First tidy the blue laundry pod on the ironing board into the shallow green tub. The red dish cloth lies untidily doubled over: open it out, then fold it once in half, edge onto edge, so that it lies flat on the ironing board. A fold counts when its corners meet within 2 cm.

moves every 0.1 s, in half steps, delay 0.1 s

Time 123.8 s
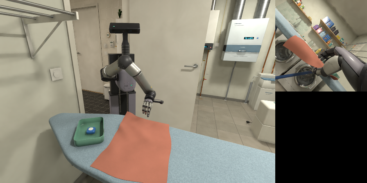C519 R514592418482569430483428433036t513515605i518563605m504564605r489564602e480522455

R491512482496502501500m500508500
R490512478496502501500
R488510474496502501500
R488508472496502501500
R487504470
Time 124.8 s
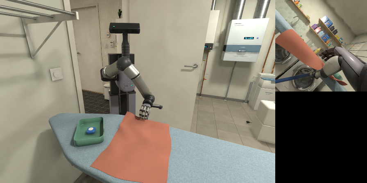C519 R510594407480566428482425436055t513505605i518573605m504573605r489574602e478525453

R496500485
hold
hold
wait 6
R501490502
R501484504
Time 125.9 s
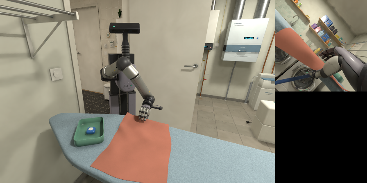C519 R509595405479566428481425436055t513505605i518573605m504573605r489574602e477525452

R501476504
R501472504e488484501
R501470504
R501470504
R501472504
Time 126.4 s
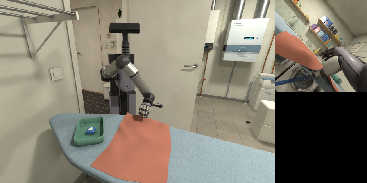C519 R509590405479566428481425436055t513505605i518573605m504573605r489574602e476522453

R499476504
R499484504
hold
hold
hold
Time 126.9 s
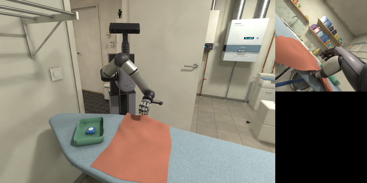C519 R509586406479566428481425436055t513505605i518573605m504573605r489574602e474519454

hold
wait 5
R502504506t500503500i500495500m500496500r500496500
R503508510t500504500m500495500r500495500
R504512513i500495500m500495500r500495500
R504510515t500504500i500495500m500495500r500495500
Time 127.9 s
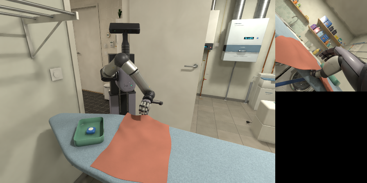C519 R509587406479566428481425436050t513507605i518569605m504570605r489570602e475519454

R505508511i500495500m500495500r500495500
R504504507t500504500i500495500m500495500r500495500
Rt500504500i500495500m500495500r500495500
Rt500504500i500495500m500495500r500495500
Rt500505500i500495500m500495500r500495500
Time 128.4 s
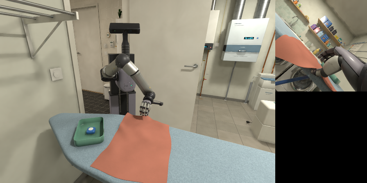C519 R510588408479566428481425437037t513513605i518562605m504563605r489563602e476521454

Rt500505500i500495500m500495500r500495500
Rt500505500i500495500m500495500r500495500
Rt500506500i500495500m500495500r500495500
Rt500506500i500495500m500495500r500494500
Rt500506500i500495500m500495500r500494500
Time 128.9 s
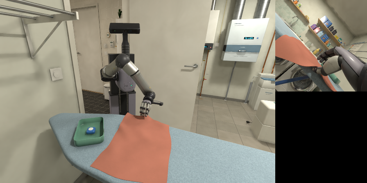C519 R510588408479566428481425436022t513520605i518554605m504555605r489555602e476521454

Rt500506500i500495500m500494500r500494500
Rt500506500i500495500m500494500r500494500
Rt500506500i500494500m500494500r500494500
Rt500506500i500494500m500494500r500494500
Rt500506499i500494499m500494499r500494500
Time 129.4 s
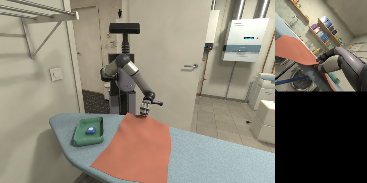C519 R510588408479566428481425436005t513529605i518546606m504546606r489546603e476521454

Rt499507499i500494498m500494499r500494499
Rt500507499i500494498
Rt501511497i499494498
Rt503524490i498487494m500493496
Rt504534482i497480490m501490494
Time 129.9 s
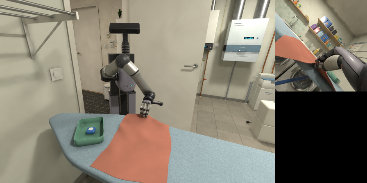C519 R510588408479566428481425437000t512531606i518543606m503541606r489538602e476521454

Rt505535481i497479489m501490494
hold
hold
hold
hold
Rt505531482
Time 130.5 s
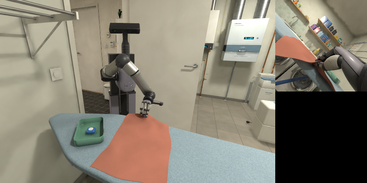C519 R510588408479566428481425437000t512535604i519543606m506540605r489538602e476521454

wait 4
R505500494510504497500
R509500489521508494500
R512500482528512490500
R511500480530512489500
R511500480530510489500
R509498481532508489500
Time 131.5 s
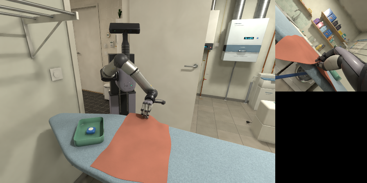C519 R512589406479576439474435428000t512536604i519543606m506540605r489538602e473520452

R505498482532506489500e464500477
R501496481530506487500e460502478
R499498482530504487500
R498496480530504487500
R498494480530502487500
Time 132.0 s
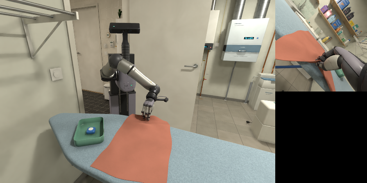C519 R513590402483589458466455418000t512536604i519543606m506540606r489538602e466520448

R498494480530502487500
R496494480532502487500
R494494479532502487500t505529483
R492494479530500487500
R492494479527500486500
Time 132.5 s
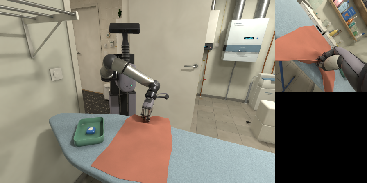C519 R512590398490597477462475411000t512537604i519543606m506540606r489538602e459521445

R494496487520500490500
hold
R500498500
hold
hold
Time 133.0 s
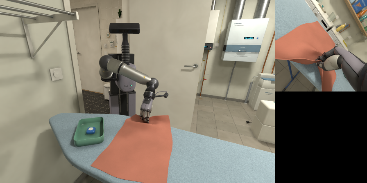C519 R511589396497600493460492409000t512537604i519543606m506541606r489538602e454522443

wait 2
R495490504500496500500
R491482505502492499500
R485478504502490499500
R485478504502490499500
R484480502502490499500
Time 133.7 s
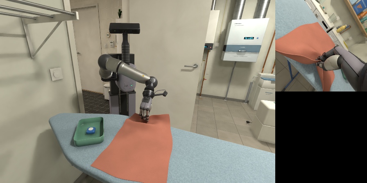C519 R510587396497600493463493407000t512537603i519543606m506541606r489538602e452520443

R487480499502490499500
R489486497e476498496
R490490495500494500500
R491494490500496500500
R492496486
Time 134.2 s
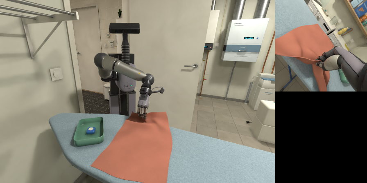C519 R507584395498600494469494405000t512537603i519543606m506541606r489538602e447519443

R491496482500498500500
R490498478
R488498474500498500500
R489498468
R487498462
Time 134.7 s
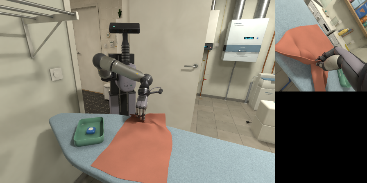C519 R505584391498600494471494405000t512537603i519543606m506541606r489538602e445519443

R486498458
R487498454
R489498453
R493500467
hold
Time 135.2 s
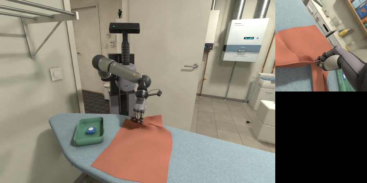C519 R502584382498600495471494404000t512537603i519543606m506541606r489538602e445522442

R501498496
hold
hold
hold
hold
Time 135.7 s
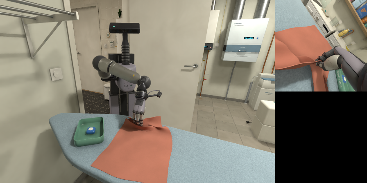C519 R502584379498600494471494404000t512537603i519543606m506541606r489538602e445522441

hold
hold
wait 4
R501492502
R499484502
R498478501e492498500
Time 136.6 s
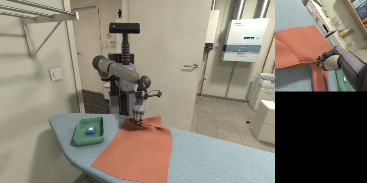C519 R502583379498600494471494404000t512537603i519543606m506541606r489538602e445522441

R498474501
R499474498
R499474496
R499474496
R499474496
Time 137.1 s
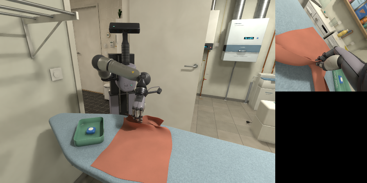C519 R501579379498600494471494404000t512537603i519543606m506541606r489538602e444521442

R498474494
R498476492
R499476488
R498476486
R499482490
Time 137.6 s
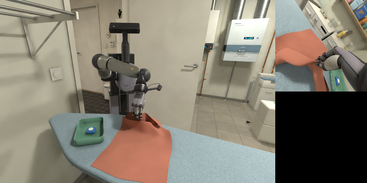C519 R501574377498600494471494404000t512537603i519543606m506541606r489538602e444520442

hold
hold
hold
hold
hold
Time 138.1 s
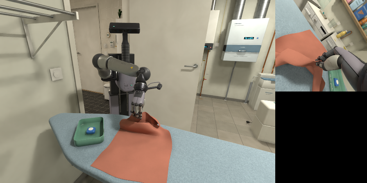C519 R501572375498600494471494404000t512537603i519543606m506541606r489538602e445520442

hold
hold
hold
hold
hold
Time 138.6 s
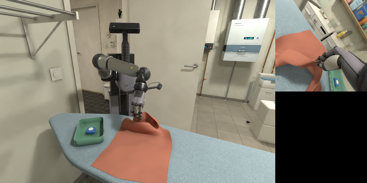C519 R501572375498600494471494404000t512537603i519543606m506541606r489538602e445520442

hold
hold
hold
hold
hold
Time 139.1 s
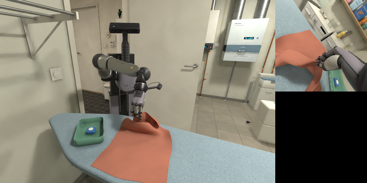C519 R501572375498600494471494404000t512537603i519543606m506541606r489538602e445520442

hold
hold
hold
hold
hold
